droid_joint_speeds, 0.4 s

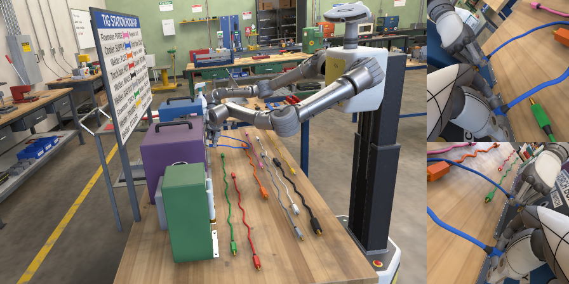R joints 50 42 -39 80 85 -67 -61, 739 -211 61, 24 0 -97, 4 100 1, 1, tips 18 39 122, 19 65 124, 7 48 68, -11 46 60. L joints 64 25 -59 76 76 -54 -35, 733 -38 63, 21 0 -98, -7 100 -1, 2, tips 18 -38 122, 19 -63 123, 7 -49 68, -11 -47 60. Torso joints 796. Base. Camera 748 1433 650, -1 -93 -36, -99 5 -9

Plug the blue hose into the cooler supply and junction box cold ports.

[0.00, 0.00, 0.00, 0.01, 0.00, 0.00, 0.01, 1.00, 0.001, 0.001, -0.001, 0.000, 0.000, 0.000, 0.000, 0.000, 0.000, 0.000, 0.000, 0.000, -0.03, 0.03, -0.01, 0.09, -0.04, 0.00, 0.07, 1.00, 0.000, 0.000, 0.000, 0.000, 0.000, 0.000, 0.000, 0.000, 0.000, 0.000, 0.000, 0.000, 0.000, 0.001, 0.000, 0.000]
